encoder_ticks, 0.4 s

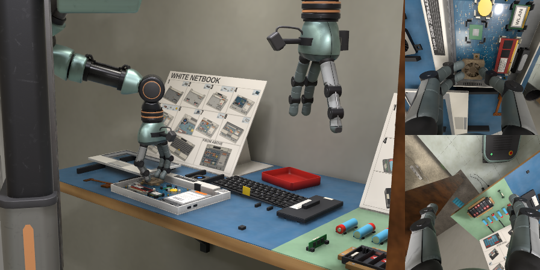R joints -32 121 128 -88 47 136, 364 -368 304, 0 0 -100, 0 100 0, 126, tips 0 -75 146, 12 74 147, -12 74 147. L joints -42 17 117 13 -74 40, 182 295 33, 0 -1 -100, -84 -54 0, 25, tips 0 20 146, 12 -22 147, -12 -22 147. Torso joints 941. Base. Camera -9 -1254 467, 20 96 -20, 98 -21 0
1685,3423,3502,1043,2581,3595,126,0,-75,146,12,74,147,-12,74,147,1572,2239,3376,2199,1207,2505,25,0,20,146,12,-22,147,-12,-22,147,941,0,0,2048

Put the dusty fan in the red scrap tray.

1684,3422,3501,1043,2581,3595,126,0,-75,146,12,74,147,-12,74,147,1554,2263,3467,2192,1178,2538,11,0,4,139,12,-10,143,-12,-9,143,941,0,0,2048
